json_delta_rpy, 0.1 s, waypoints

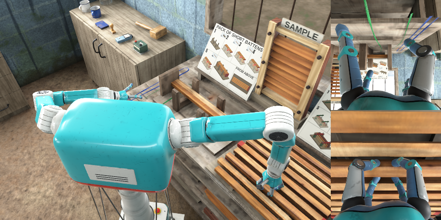R 57 -630 867, 0 0 -100, 100 3 0, 41, tips 0 -26 122, 26 0 122, 0 28 122, -28 0 121. L 496 94 931, 56 -53 -64, 16 82 -54, 100, tips 0 57 123, 90 0 114, 0 -57 123, -90 0 114. Base. Camera -686 -356 2093, 69 16 -71, 16 -98 -6

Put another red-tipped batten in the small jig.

{"right": {"position": {"x": 0.2, "y": -0.1, "z": 0.2}, "rotation": {"roll": -0.2, "pitch": 0.2, "yaw": 0.1}, "grip": 0.20, "thumb": {"thumb_x": 0.0, "thumb_y": 8.0, "thumb_z": -3.2}, "index": {"index_x": -14.0, "index_y": 0.0, "index_z": -6.1}, "middle": {"middle_x": 1.0, "middle_y": -15.0, "middle_z": -6.0}, "ring": {"ring_x": 13.0, "ring_y": 0.0, "ring_z": -4.8}}, "left": {"position": {"x": 0.1, "y": 0.0, "z": -0.8}, "rotation": {"roll": 0.0, "pitch": -0.4, "yaw": 0.1}, "thumb": {"thumb_x": 0.0, "thumb_y": -0.5, "thumb_z": -0.2}, "index": {"index_x": 4.0, "index_y": 0.0, "index_z": -3.6}, "middle": {"middle_x": 0.0, "middle_y": 0.3, "middle_z": -0.2}, "ring": {"ring_x": -3.7, "ring_y": 0.0, "ring_z": -2.8}}}
